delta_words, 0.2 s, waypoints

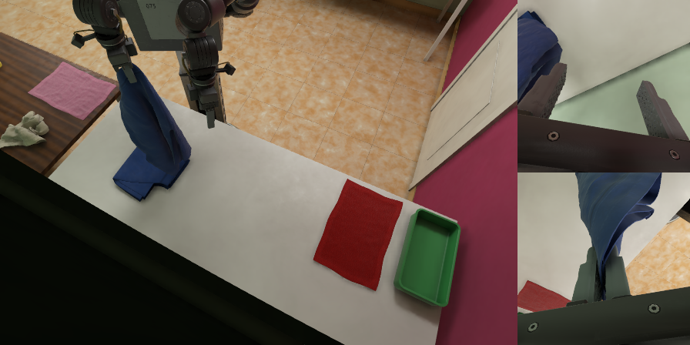R -374 628 640, 0 100 0, -36 0 93, 6. L -154 699 556, -7 99 -14, 38 -11 -92, 75. Base. Camera 1272, 1 89 45, 100 -1 0

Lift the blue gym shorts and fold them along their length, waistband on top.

R left 1 up 1 away 3 ccw 7 close 1 L right 2 near 2 tipaway 1 cw 1 tipleft 1 B500500500
